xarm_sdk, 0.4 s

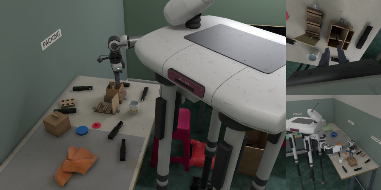R 678 15 138, 0 0 -100, 92 -38 1, 24. Base. Camera -415 649 915, 66 -49 -57, -60 -80 -2
arm.set_servo_cartesian([678.0, 14.5, 138.2, 179.7, 0.0, 67.6])
arm.set_gripper_position(187)
base.move(0.0, 0.0, 0.0)

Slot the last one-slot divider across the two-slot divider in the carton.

arm.set_servo_cartesian([649.7, 36.4, 141.9, 180.0, 0.3, 84.7])
base.move(-0.1, -0.2, 0.0)
